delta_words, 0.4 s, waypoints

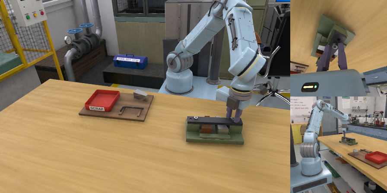R 274 468 573, -1 100 0, 57 0 -82, 20. Camera 549, -4 53 84, 100 7 0

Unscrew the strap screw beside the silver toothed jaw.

R left 8 down 1 near 1 cw 55
